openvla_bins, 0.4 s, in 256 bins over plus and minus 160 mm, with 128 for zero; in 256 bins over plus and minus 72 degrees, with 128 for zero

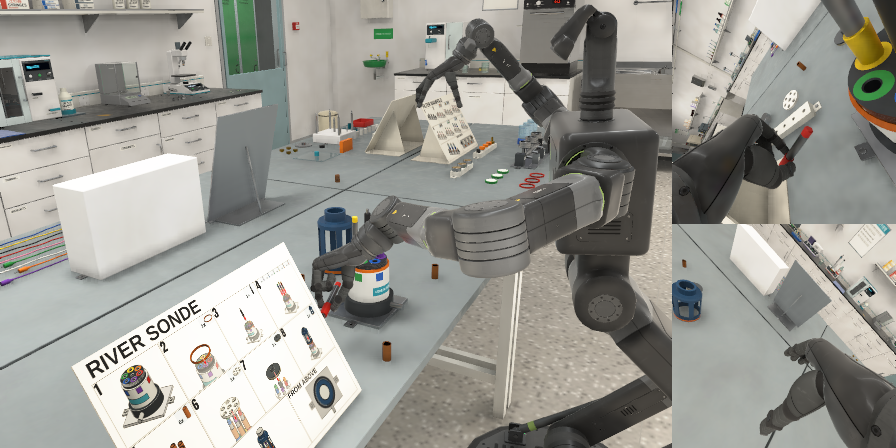R 307 -357 1635, 3 94 34, -96 -7 27, 96, tips 15 -12 123, 21 106 124, 4 106 125, -13 107 122, -28 104 102. L -17 159 1111, -18 98 13, 94 21 -28, 4, tips 15 -33 124, 16 -60 126, 6 -44 68, -10 -42 60, -22 -40 54. Base. Camera 626, -3 -94 -34

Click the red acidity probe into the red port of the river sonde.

128 128 128 128 128 128 255 128 128 128 128 128 128 128 128 128 128 128 128 128 128 128 111 124 138 151 113 124 0 128 128 128 128 128 128 128 128 128 128 128 128 128 128 128 128 128 128
